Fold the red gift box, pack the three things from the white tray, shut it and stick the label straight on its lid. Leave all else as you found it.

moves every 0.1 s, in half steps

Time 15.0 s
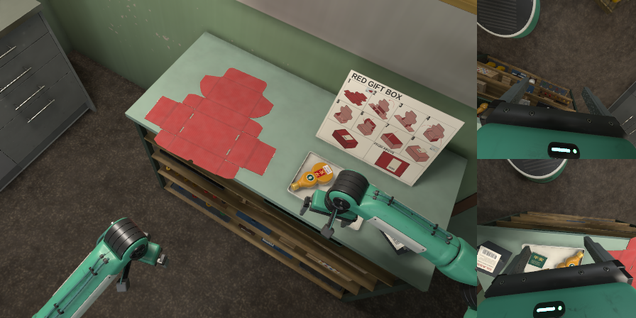C563 R575725316500600501404500529110e650681260 L450739290500600500405500530110e393718225

R502498498 L502498498
B501502500
B502507499
B504513498
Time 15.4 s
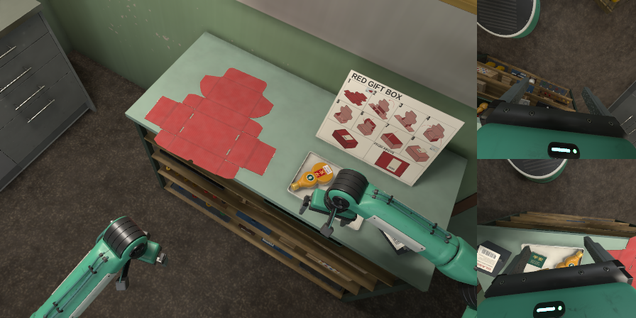C563 R575724317500600500404499530110e648681261 L449739291500600500405500530110e392718226

B507520497
B509527497
B511534496
B513540495
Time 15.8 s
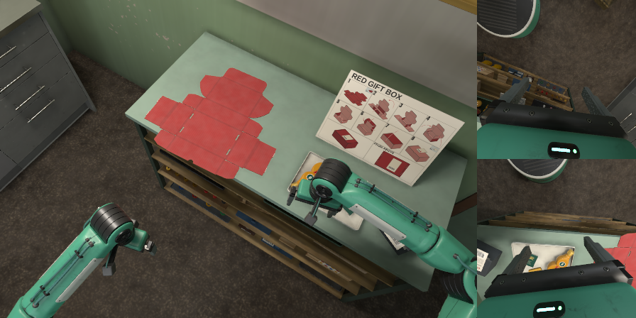C563 R565724324500600500405500531110e640681267 L439739300500600500405500531110e383718234

B516545494
B517549493
L500498498 B518554493
B520559492
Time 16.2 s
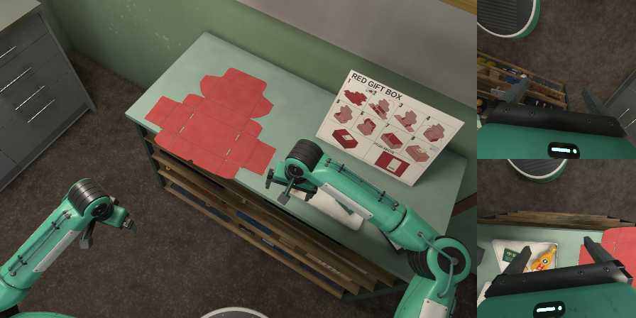C563 R549725338500600500405500533110e623681278 L423739316500600500406500533110e366718250

B521561492
B522564492
B522566491
B523568491
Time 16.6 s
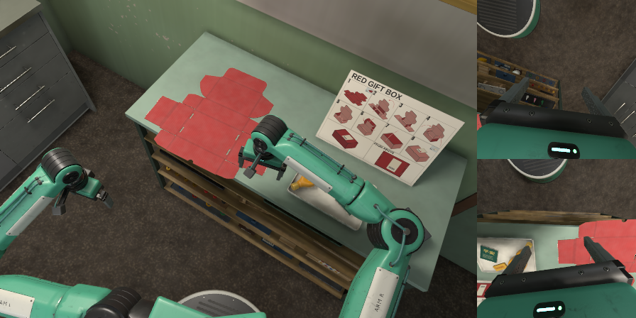C563 R532725353500600500406500535110e603681293 L405739334500600500406500535110e345718272

B523569491
B523568491
B523568491
R502498496 B523566491
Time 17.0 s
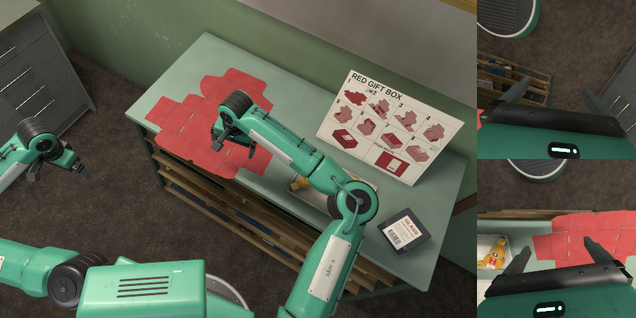C563 R511725372500600500407500537110e580681310 L384739356500600500407500538110e322718296

B522564492
B521561492
B519558492
B518554493
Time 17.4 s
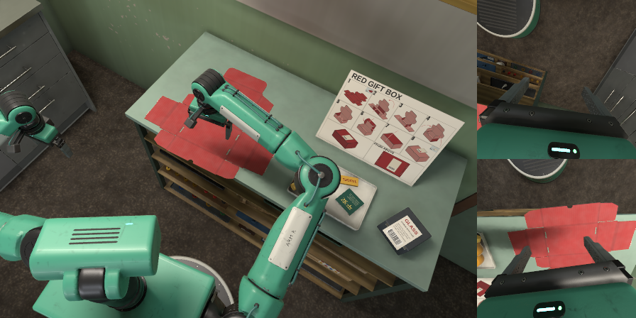C563 R491725391500600500408500540110e561681326 L364739379500600500409500541110e302718318

B517550494
B515545494
B513539495
L502496496 B511532496
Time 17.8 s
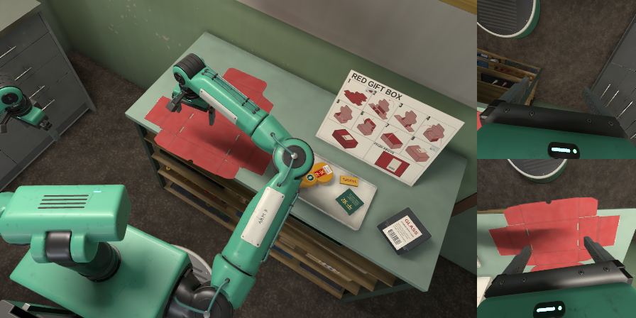C563 R479725404500600500409500541110e547681338 L351739394500600500409500542110e288718335

B509526497
B506520497
B504513498
B502506499
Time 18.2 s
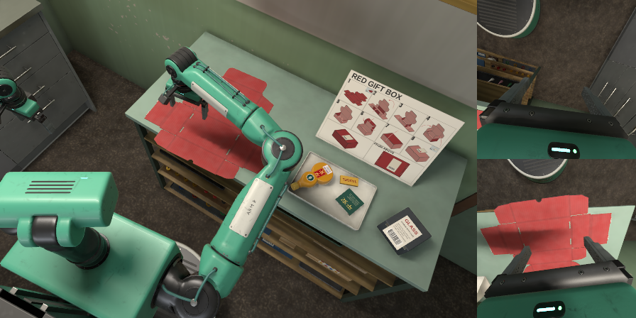C563 R474725408500600500409500542110e541681343 L346739400500600500410500543110e282718343

hold
hold
hold
hold
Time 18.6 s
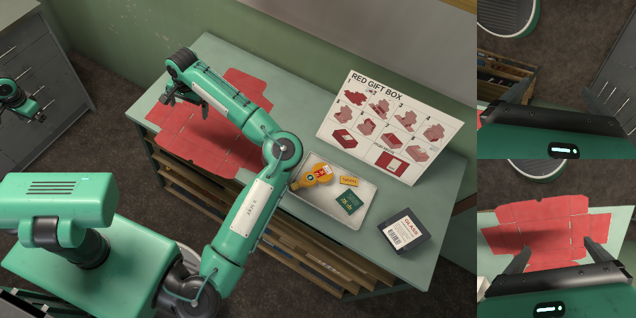C563 R474724408500600500409500542110e540681343 L347739400500600500410500543110e281718343

hold
hold
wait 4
L502500498498500498500
L502502496
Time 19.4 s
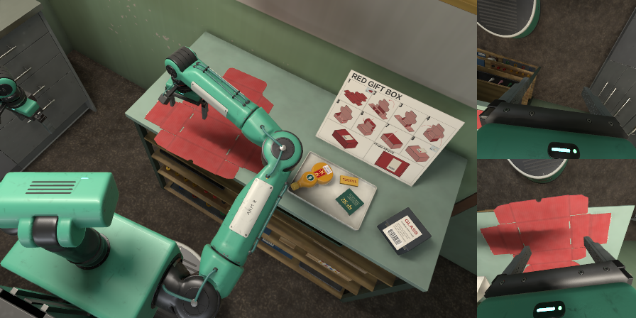C563 R474725408500600500409500542110e540681343 L347739400500600500410501543110e281718343

L502502496498500498500
L502502496496500498500e502508504
L504504498496498496500e504514506
L504504498496498496500e504512506
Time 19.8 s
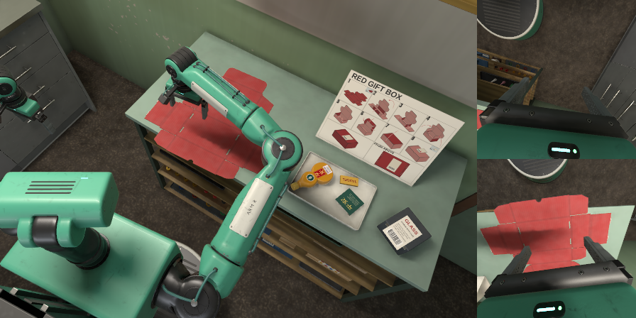C563 R474724408500600500409500542110e540681344 L347740400502600497410503543110e282720343

L504506496494500496500e502510504
L506504496494500494500e502512504
L508506497494500494500
L508508497492500493500e504514506
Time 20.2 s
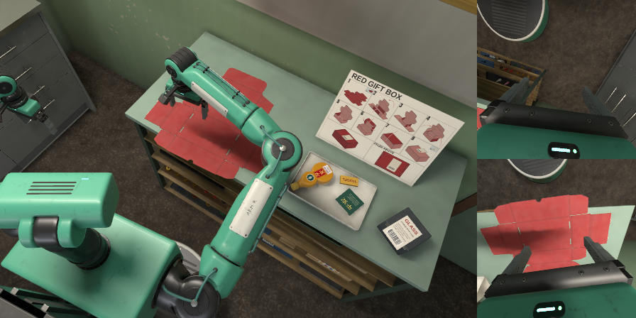C563 R474725408500600500409500542110e540682343 L348742400507599493410509542110e282723344

L510508497493500491500e506518506
L510508497493502491500e506518506
L512508497493502491500e505516508
L514508499491502491500e507518513
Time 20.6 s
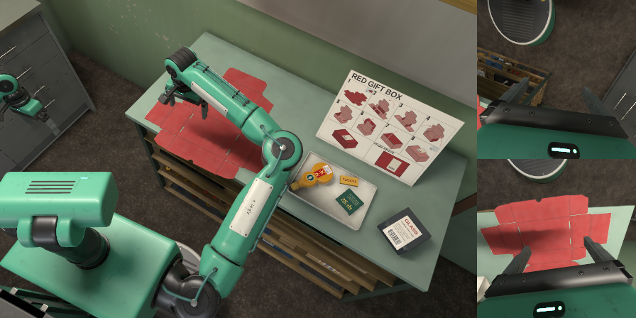C563 R474725408500600500409500542110e540681344 L350744399513598487411518542110e283727345

L516508499491502491500e507520513
L518508497491502491500e507518513
L520510498491502489500e509516515
L522508500491504489500e511518517
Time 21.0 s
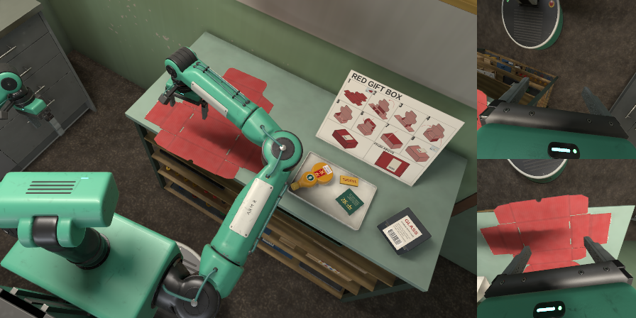C563 R474725408500600500409500542110e540681343 L354746400520596479413527541110e285731348

L524506500489504489500e512516521
L526506500489504489500e514516523
L526506500489506491500e514516523
L528504502491506491500e516514525
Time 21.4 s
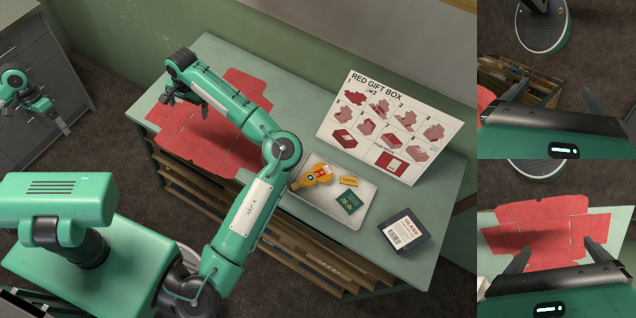C563 R474724409500600500409500542110e540681343 L359748400526592470417537542110e288735353

L530502502491506489500e516514525
L532500500489508489500e518512529
L532498502489508491500e520510532
L534498503490508493500e521508534
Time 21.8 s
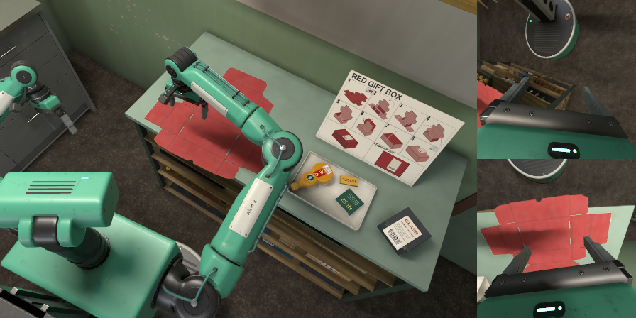C563 R474724409500600500409500542110e540681343 L366749401530587461422546543110e292738359

L534496503490510493500e521506534
L534494503490510493500
L534494503490510493500
L534492503492510495500e523500536
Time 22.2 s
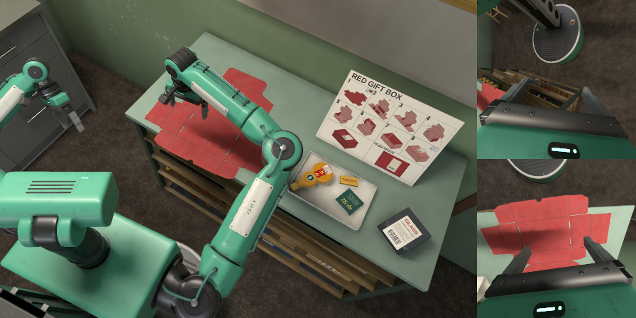C563 R474725408500600500409500542110e540681343 L373748402531582452428553545110e297739366

L534490503492510497500e521492536
L532488504492510497500e523492536
L534488507494510496500e525492536
L537490511496512494500e529496538
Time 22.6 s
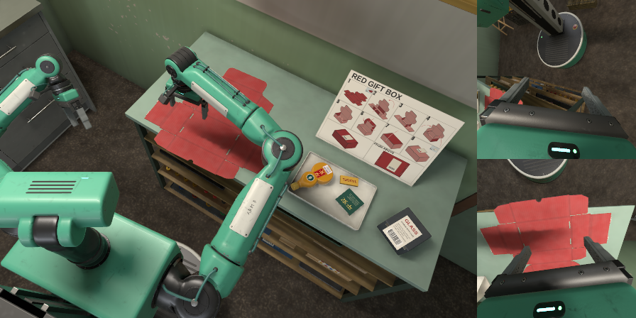C563 R474724408500600500409500542110e540681343 L379747404529579446432557547110e302737374

L545494514499514492500e535498541
L553500520503518490500e543500545
L562504527507522487500e550500550
L572506532513524485500e556500553
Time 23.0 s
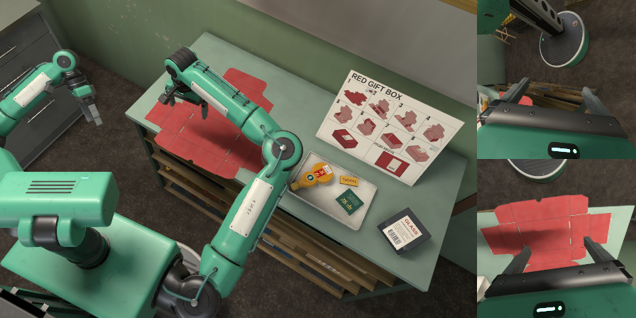C563 R474724408500600500409500542110e540681343 L389746408527577442443561555110e310736384

L581506536517528483500e564498555
L589508537520532481500e572492558
L593506537523534482500e574486556
L594504535525534484500e578478554
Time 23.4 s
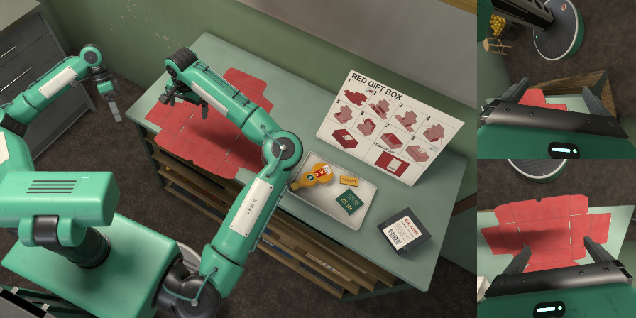C563 R474725409500600500409500542110e540681343 L410749418524581447469558575110e325734396

L592500533527536488500e578472550
L590496531527536490500e575466544
L584492529527534492500e575460540
L578490526529532492500e570460534
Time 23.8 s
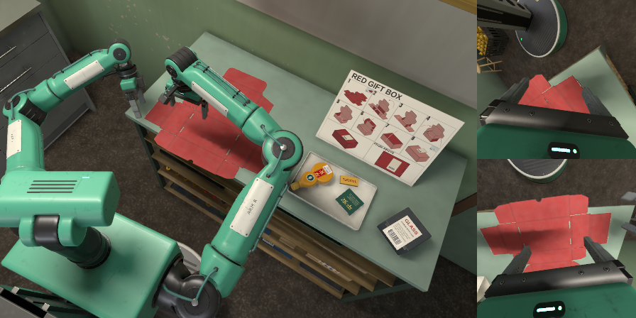C563 R474724409500600500409500542110e540681343 L427748424518588456492546588110e342726406

L572488524528532496500e564458527
L564484523526532498500e562456523
L560482523526530500500e559454519
L554482522524528500500e557450516
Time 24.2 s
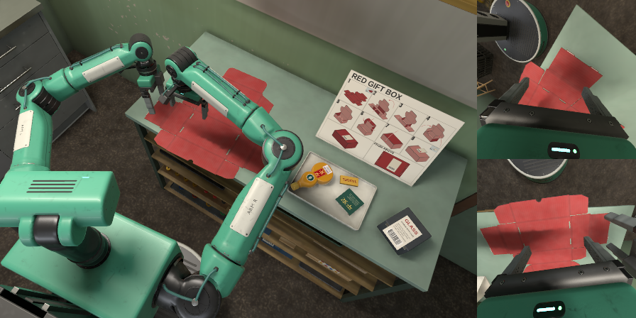C563 R474724408500600500409500542110e540681344 L444746431511596473519525595110e355716411

L549480520524524502500e551452512
Re498500502 L541480519522522504500e546460508
L537480517520520504500e542462505
L531482514518518503500e536464503
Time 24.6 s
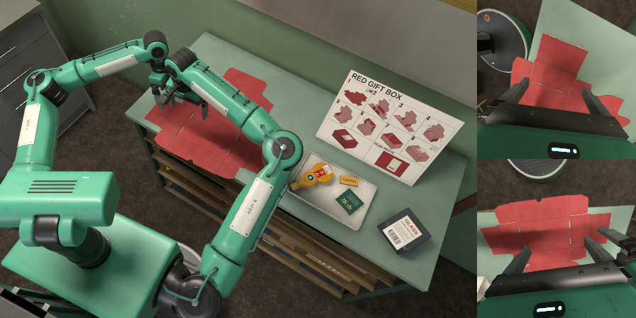C563 R474725408500600500409500542110e540681343 L453742435505599487535511593110e365707413

L527482514516516503500e530468500
L523484510514514503500e528474500
L517484507512512503500
L511486507510508503500
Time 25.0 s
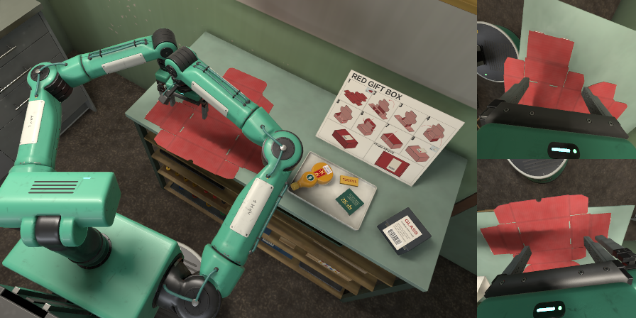C563 R474724408500600500409500542110e540681343 L458739438501600497545502589110e370700413

L508492505506506502500
L506494502504504502500
hold
hold
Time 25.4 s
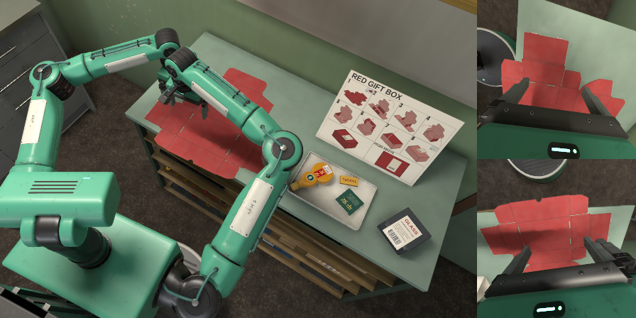C563 R474725408500600500409500542110e540681343 L459738440500600500548500588110e372699413

L500498496
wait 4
L500496496
hold
L500496496
hold
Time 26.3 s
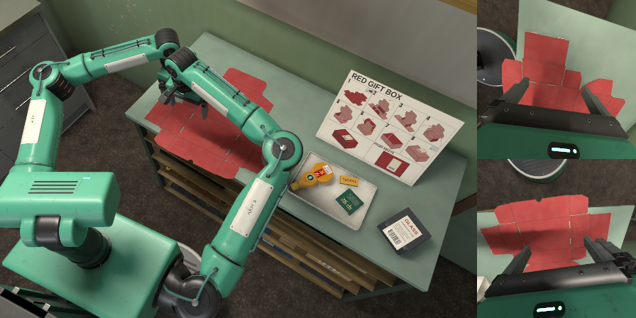C563 R474725408500600500409500542110e540681343 L459738439500600500548500588110e372699413

hold
R520516500500502500495 L503508510502500502476
R544534501500502500487 L504518524504500506460e518498499
R564548505500502500500 L506522531505500508465
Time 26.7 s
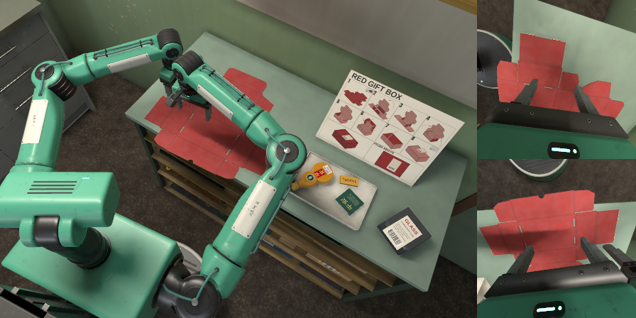C563 R480730409500600500410500543097e543683342 L460740443497600501547500588065e374699413

R572554504500504500491 L504520530505500508463
R574558504500504500500 L504520528505500508500
R574560504500504500493 L502522528505500508474
R572560504500504500500e536536481 L504526528506500506500
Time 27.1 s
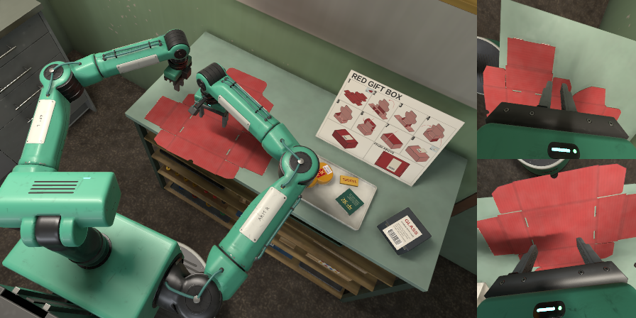C563 R496743411500600500411500546081e552691338 L461745450491599505548500588015e379700413

R568560503500504500496e532532480 L504532528506500506482
R552554504e521528488 L502540524506500506500
R536542501500502500500 L501544518504500504500
R518522499 L499526510502500502500
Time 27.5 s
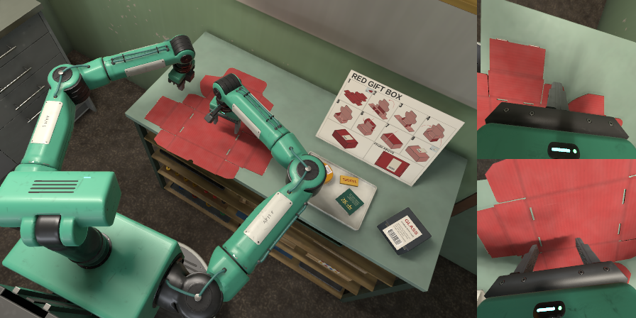C563 R506753412500600500412500547077e558697334 L461753455487599507548500588000e383703414

L498508502
hold
hold
L500498498
hold
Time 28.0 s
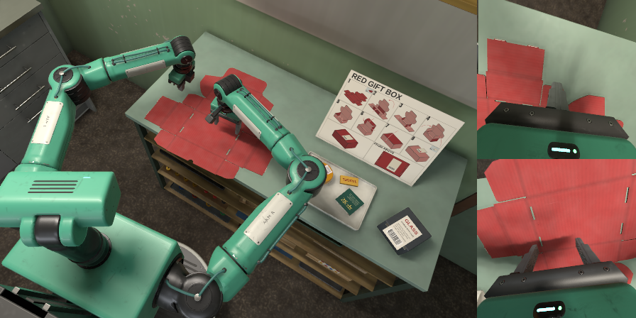C563 R507754412500600500412500547077e558698334 L461755455487599508548500588000e383703414

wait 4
R498496496
hold
hold
hold
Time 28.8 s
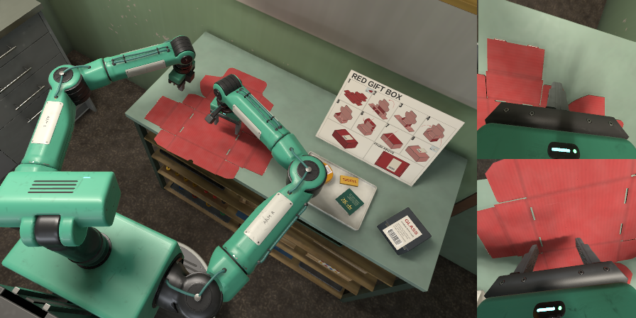C563 R507754411500600500412500547077e558697334 L461755455487599508548500588000e383703414

R496526502 L498524496
R494550506 L496548496500500502500
R496556504 L496554498
R498544500502500498500 L498544496
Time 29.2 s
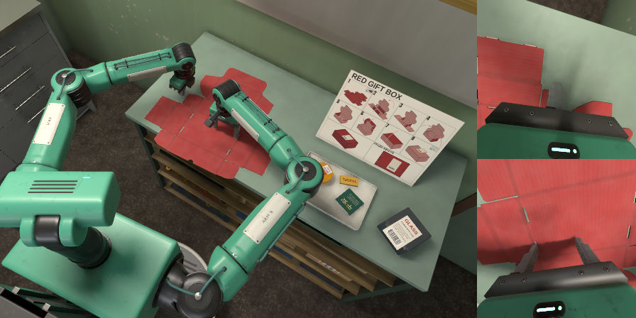C563 R506761412500600500412500547077e558702335 L461762455486599507548500588000e383708414

R498526496 L498522494
L498506496
R500506498498500500500
hold
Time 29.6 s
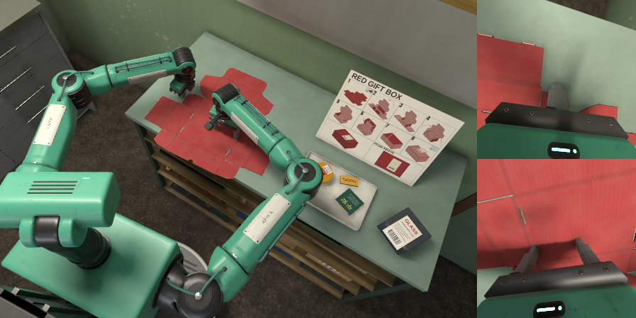C563 R506765412500600501412500547077e558704335 L461766454486599508548500588000e383709414

hold
R500514498 L511502493
R500520498 L521500488
R500522498 L521500488
